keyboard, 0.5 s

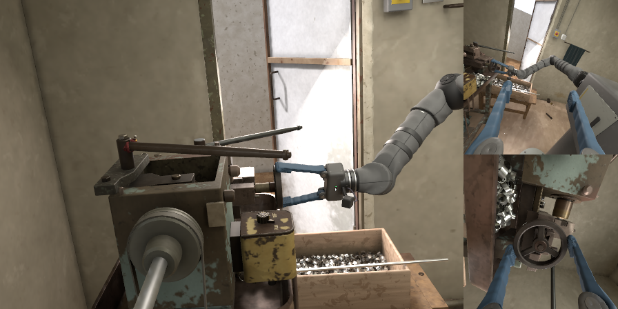R 89 429 1116, -100 -1 3, -1 -92 -38, 114. L 389 179 592, 13 18 98, 98 -18 -10, 124. Camera 1450, -3 28 96, 100 9 0

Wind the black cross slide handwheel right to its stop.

R> z10
